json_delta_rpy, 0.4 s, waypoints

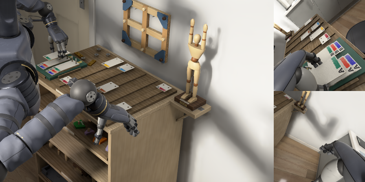R 341 -360 257, 0 0 -100, 94 34 0, 96, tips 15 -12 123, 21 106 124, 4 106 125, -13 107 122, -28 104 102. L 237 567 74, 0 0 -100, -49 87 0, 51, tips 15 -12 124, 24 -79 126, 6 -79 125, -10 -43 56, -22 -41 51. Base. Camera 126 -1453 1109, 21 82 -53, 97 -23 4

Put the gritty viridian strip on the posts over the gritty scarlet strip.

{"right": {"position": {"x": 0.1, "y": 0.0, "z": -0.1}}, "left": {"position": {"x": 0.1, "y": 0.1, "z": -5.4}, "grip": 0.38, "thumb": {"thumb_x": 0.8, "thumb_y": -12.6, "thumb_z": -0.9}, "index": {"index_x": -1.1, "index_y": 5.5, "index_z": -1.1}, "middle": {"middle_x": -0.3, "middle_y": 7.4, "middle_z": -1.6}, "ring": {"ring_x": -0.1, "ring_y": -0.3, "ring_z": -0.2}, "little": {"little_x": 0.6, "little_y": 0.8, "little_z": 0.7}}}
